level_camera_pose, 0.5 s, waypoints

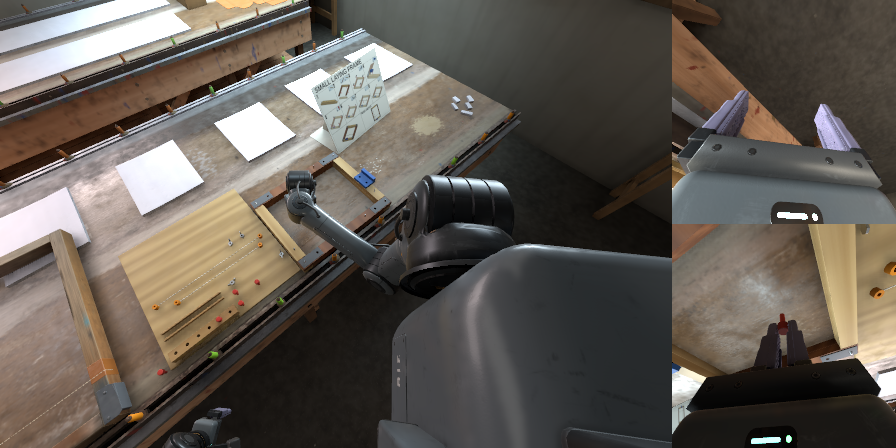R -127 774 494, -11 98 16, -91 -3 -42, 14. L -317 870 -157, 0 100 0, -12 0 -99, 94. Base. Head -83 60. Camera 1653, 0 87 50, 100 0 0
R468694374489598516409497458014 L421717211500600500488500401094 B500500500 E500500

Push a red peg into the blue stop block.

R497694400508598519403504524007
